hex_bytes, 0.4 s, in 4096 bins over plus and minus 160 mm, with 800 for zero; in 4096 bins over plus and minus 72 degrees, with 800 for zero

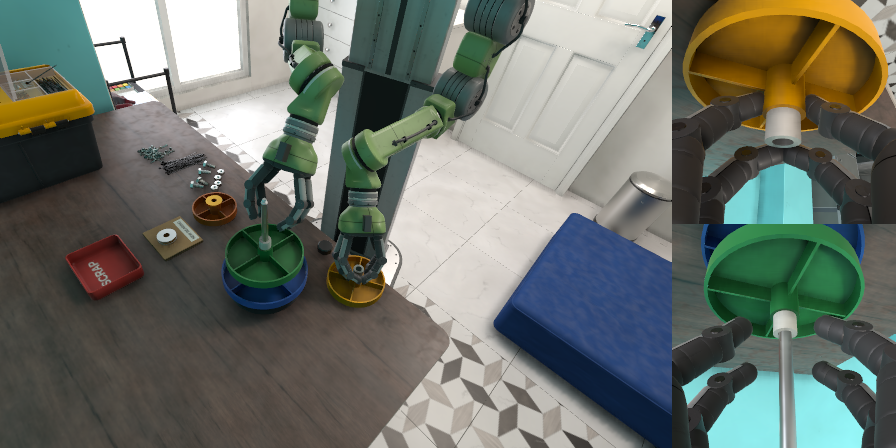R -60 463 480, -23 81 -54, 92 -1 -40, 41, tips 19 -28 146, 18 28 147, -18 29 147, -18 -28 147. L 123 591 458, 7 81 -58, 99 1 12, 20, tips 18 18 146, 18 -18 146, -18 -5 142, -18 5 142. Base. Camera 632, 9 69 71, 99 -12 0

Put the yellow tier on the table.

7B8804A1380B8007F7AF38008177FC8007F27FD8007E47FF80081C7FF8008008007F77FC7FECC680C88F82C80073F84080077A838800886838800800800
